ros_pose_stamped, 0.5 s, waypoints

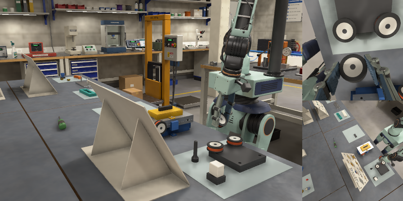R 325 204 109, -5 -21 -98, 99 14 -8, 56. Base. Camera 1074 888 442, -52 -82 -26, -84 54 0
pose: {position: {x: 0.3249, y: 0.2041, z: 0.1091}, orientation: {x: 0.650, y: 0.752, z: -0.097, w: 0.052}}
gripper: {position: 0.0564}
base: {forward: 0.0000, left: 0.0000, turn_left: 0.000}

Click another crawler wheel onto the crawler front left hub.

pose: {position: {x: 0.3339, y: 0.1022, z: 0.1108}, orientation: {x: 0.650, y: 0.658, z: -0.273, w: 0.264}}
gripper: {position: 0.0471}
base: {forward: 0.0000, left: -0.0001, turn_left: 0.000}
